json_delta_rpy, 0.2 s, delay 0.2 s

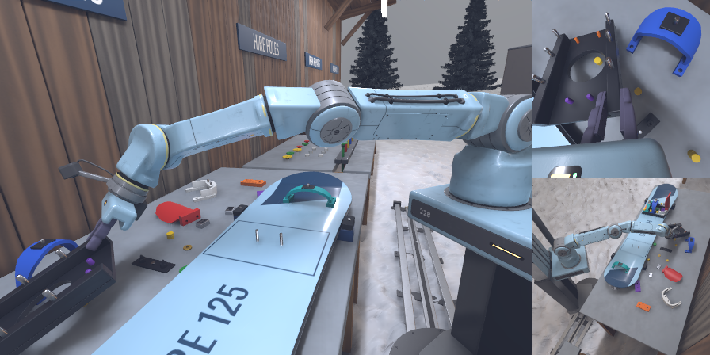R 906 -71 103, 66 17 -73, 25 -97 0, 18. Base. Camera 715 425 325, -25 -92 -30, -96 28 -7

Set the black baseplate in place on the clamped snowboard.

{"arm": {"position": {"x": -18.0, "y": 6.4, "z": 6.7}, "rotation": {"roll": -0.4, "pitch": 2.8, "yaw": -3.0}, "grip": 0.14}}
